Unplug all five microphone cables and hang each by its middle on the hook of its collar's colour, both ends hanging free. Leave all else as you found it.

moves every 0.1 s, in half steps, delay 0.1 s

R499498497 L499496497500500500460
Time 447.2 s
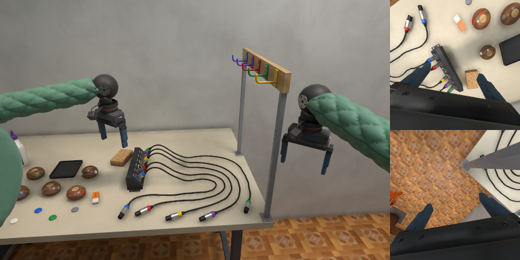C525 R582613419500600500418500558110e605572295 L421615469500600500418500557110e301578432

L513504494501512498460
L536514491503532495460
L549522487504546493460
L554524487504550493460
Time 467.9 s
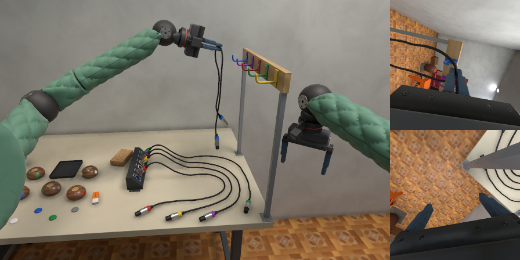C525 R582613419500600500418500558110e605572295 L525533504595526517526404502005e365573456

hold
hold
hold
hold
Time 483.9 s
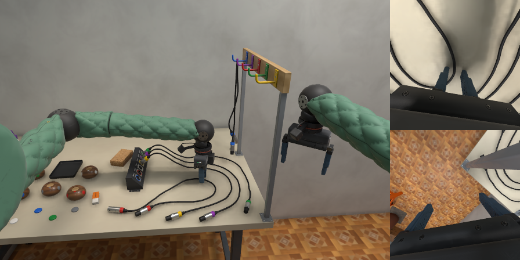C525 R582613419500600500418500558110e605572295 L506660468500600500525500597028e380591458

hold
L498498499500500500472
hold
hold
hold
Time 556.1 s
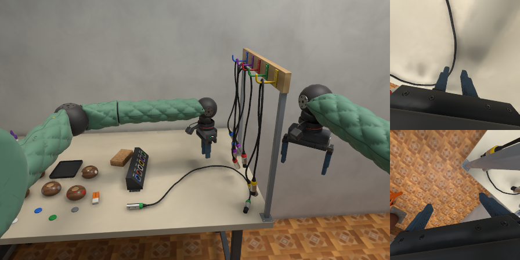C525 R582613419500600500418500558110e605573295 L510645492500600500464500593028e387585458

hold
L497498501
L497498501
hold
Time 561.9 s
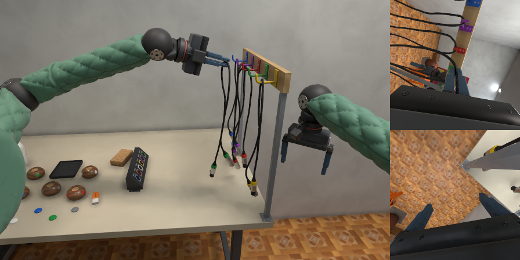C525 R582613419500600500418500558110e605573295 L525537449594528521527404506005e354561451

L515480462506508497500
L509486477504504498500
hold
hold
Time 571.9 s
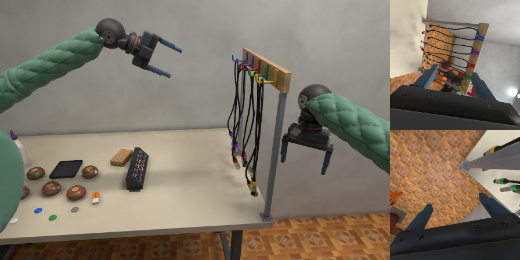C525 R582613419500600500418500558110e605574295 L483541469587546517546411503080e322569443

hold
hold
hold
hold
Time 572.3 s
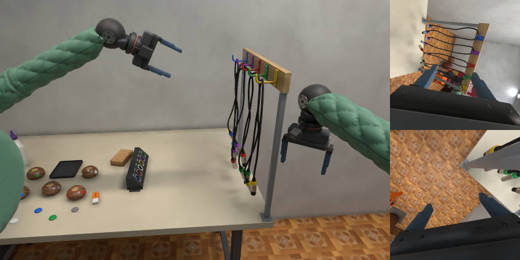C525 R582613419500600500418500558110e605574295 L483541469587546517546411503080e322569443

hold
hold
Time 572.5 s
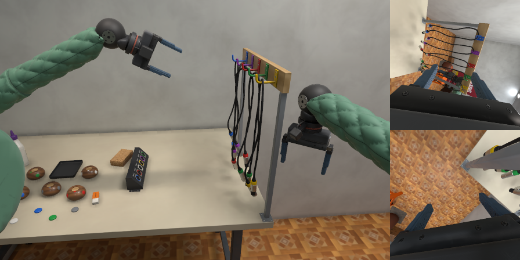C525 R582613419500600500418500558110e605574295 L483541469587546517546411503080e322569443

hold
hold
hold
hold
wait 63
done
